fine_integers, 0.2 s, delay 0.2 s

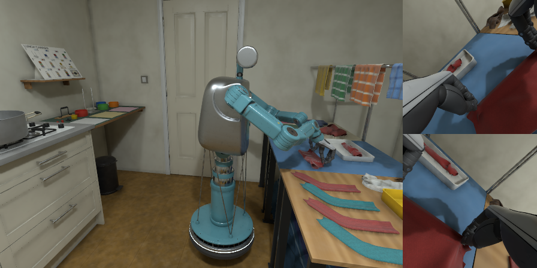R 578 -99 820, 0 0 -100, 100 -5 0, 0, tips 14 39 126, 20 51 126, 5 49 126. L 572 92 818, 0 0 -100, -100 -4 0, 0, tips 12 -40 125, 19 -47 124, 4 -49 125. Base. Camera 102 -1347 1322, -18 94 -29, 98 18 0
57804,-9927,81951,-22797,-21602,-77,0,1448,3890,12553,2041,5131,12586,450,4862,12605,57223,9175,81833,22626,-21780,-38,0,1216,-4037,12472,1934,-4709,12441,412,-4925,12507,0,0,0

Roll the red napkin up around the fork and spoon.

58271,-9997,81949,-22804,-21615,-64,57,1666,6281,11596,1954,3726,11993,478,3999,12123,57866,9285,81809,22638,-21793,-41,0,1704,-6083,11696,1941,-3590,11992,479,-4356,12188,-9,0,0
